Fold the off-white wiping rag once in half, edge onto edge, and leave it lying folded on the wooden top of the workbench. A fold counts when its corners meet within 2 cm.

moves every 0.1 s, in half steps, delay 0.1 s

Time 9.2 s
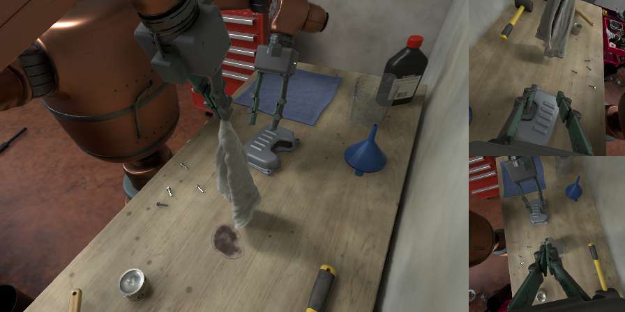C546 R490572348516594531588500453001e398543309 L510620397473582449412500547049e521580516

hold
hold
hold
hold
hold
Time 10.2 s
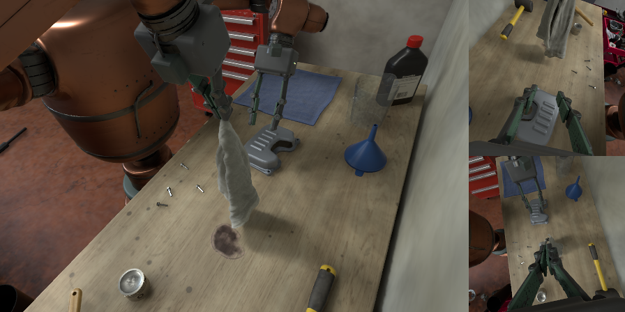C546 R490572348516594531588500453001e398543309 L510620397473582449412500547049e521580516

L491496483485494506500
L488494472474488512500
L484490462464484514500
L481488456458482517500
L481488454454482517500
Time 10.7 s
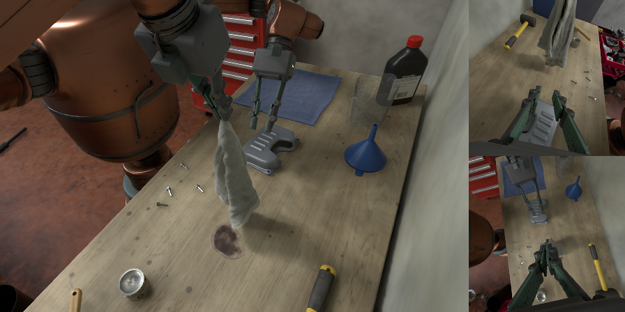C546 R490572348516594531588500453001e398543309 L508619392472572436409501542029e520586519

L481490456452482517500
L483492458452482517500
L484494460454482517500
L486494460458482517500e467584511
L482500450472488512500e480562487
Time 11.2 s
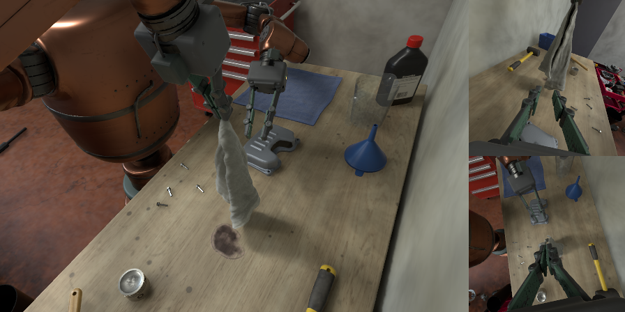C546 R490572348516594531588500453001e398543309 L504617383474544414404501529029e515603525

L480504438
L477512433
L480514438498498500500
L488514459
L495506481
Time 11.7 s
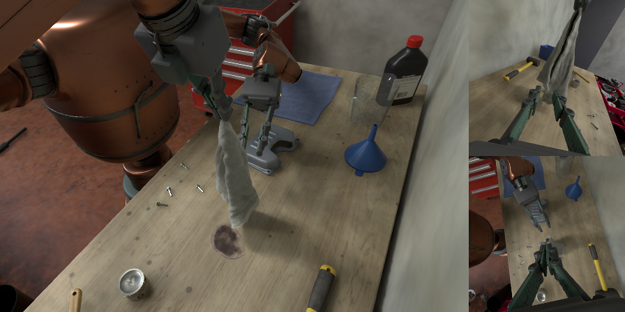C546 R490572348516594531588500453001e398543309 L501619371476535409403500525029e513611518

hold
hold
hold
hold
hold
hold
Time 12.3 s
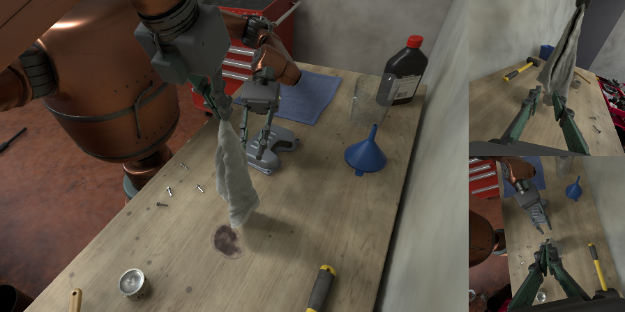C546 R490572348516594531588500453001e398543309 L500619370477534409403500525029e513611515

hold
hold
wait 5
L497504490
L493506481
L490510471
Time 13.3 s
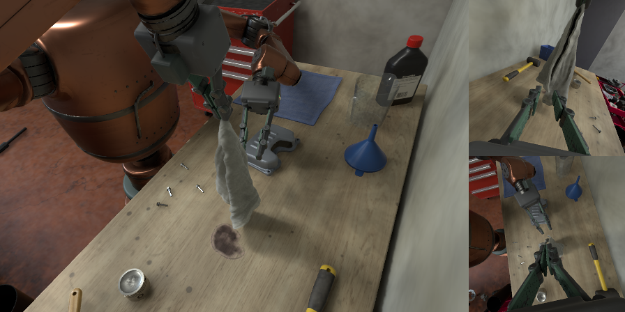C546 R490572348516594531588500453001e398543309 L500619369477534409403500525029e513611515

L489510467
L489510467
L491510471
L493508479
hold
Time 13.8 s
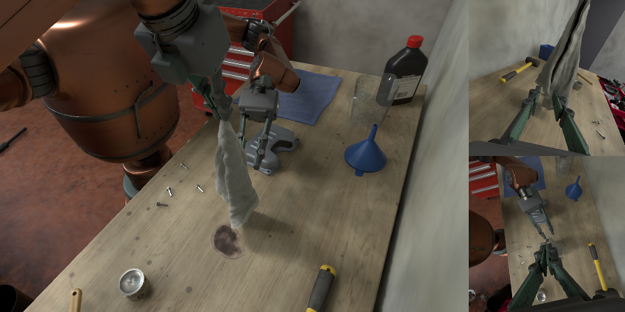C546 R490572348516594531588500453001e398543309 L498621363476534409403500525029e513612509

hold
hold
hold
L498498500500500500470
hold
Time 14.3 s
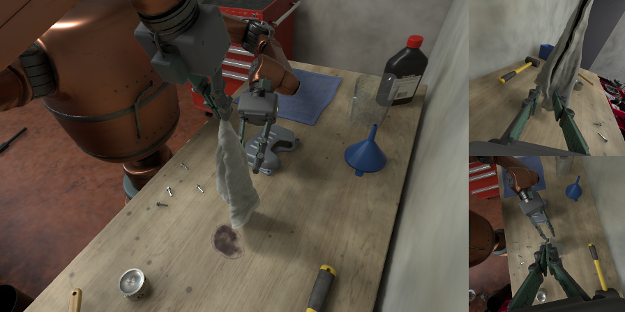C546 R490572348516594531588500453001e398543309 L498622362477534409403500525029e513613508

hold
hold
hold
hold
hold
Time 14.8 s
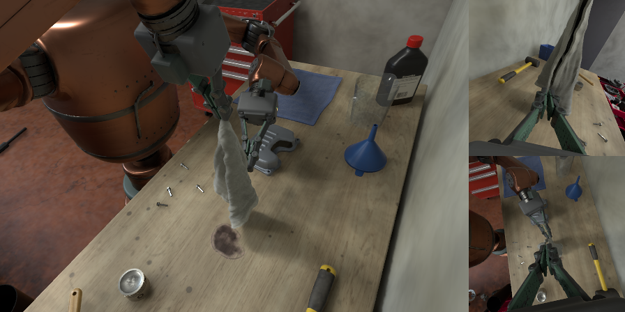C546 R490572348516594531588500453001e398543309 L498622362477535409403500525002e513612508

hold
hold
hold
hold
hold
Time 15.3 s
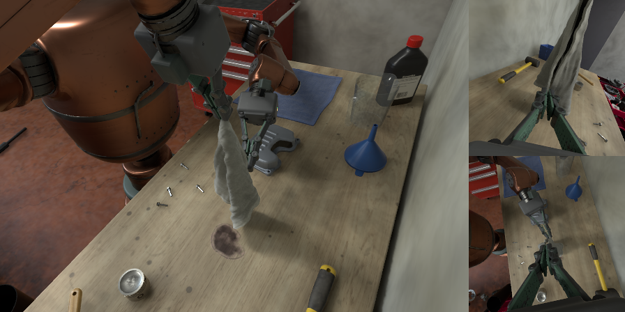C546 R490572348516594531588500453001e398543309 L498622362477535409403500525002e513612508

hold
hold
hold
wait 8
R486502488498494498500 L510490515502500498500
R474504476495488497500 L523480529505502495500
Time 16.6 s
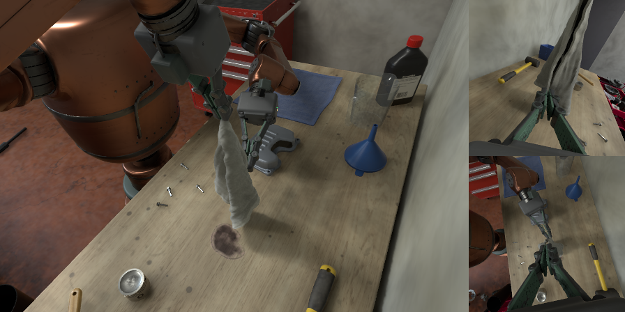C546 R489572347516594531588500453001e397543309 L498622362477535409403500525002e513612508

R460508464491478493500 L532462540509504491500
R453510459489468492500 L533450543514506488500
R451512461484460490500 L531438542518508483500
R454514465482454489500 L526430538521510481500
R460514474478450487500 L519426531523510480500
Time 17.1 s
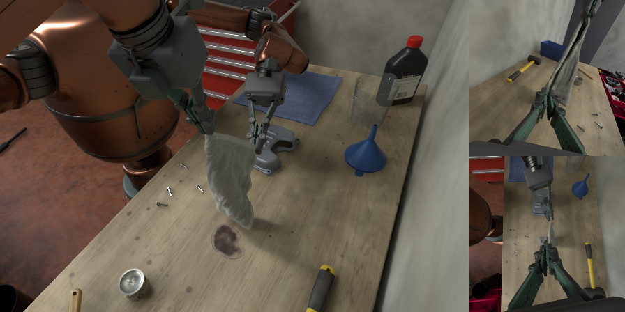C546 R482574340516595527595493471001e391545307 L504613369477543413404505528002e517603512

R462512479478448487500e463498496 L510426527525510480500
R463512485478446487500e463500496 L503426520525510478500
R466512489478448487500e467498497 L498432516523510478500
R475508494484462490500 L495452509518508483500
L497474505
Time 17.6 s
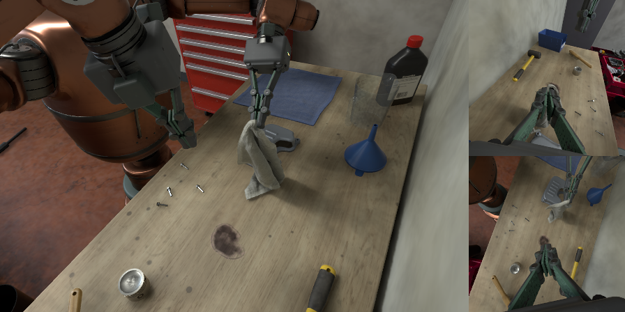C546 R474577337517597517598481511000e381545306 L505598374479561424408514537002e522580509

hold
L500498502
hold
hold
hold
